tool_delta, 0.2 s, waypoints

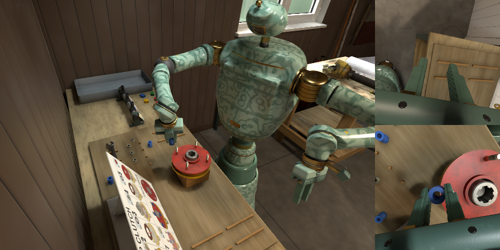R -37 634 716, 8 96 26, 100 -9 3, 21. L 405 612 427, -10 94 -33, -88 -24 -42, 32. Base. Camera 832, 3 61 79, 100 -5 0

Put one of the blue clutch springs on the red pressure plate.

R490519498495509540489 L500500500 B500500500
